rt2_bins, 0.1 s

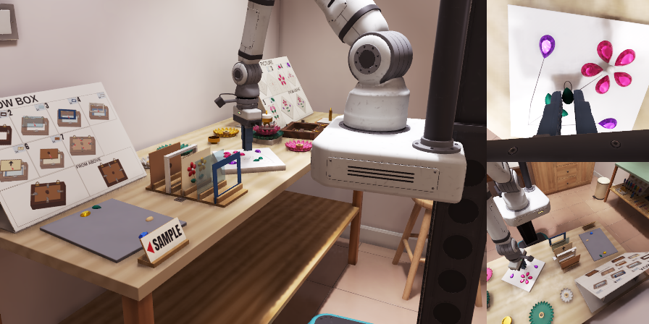R 450 -161 821, 0 0 -100, 73 -69 0, 13. Base. Camera -43 1089 1200, 36 -88 -31, -93 -37 0

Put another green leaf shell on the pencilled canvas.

0 128 128 122 128 128 128 225 128 128 128
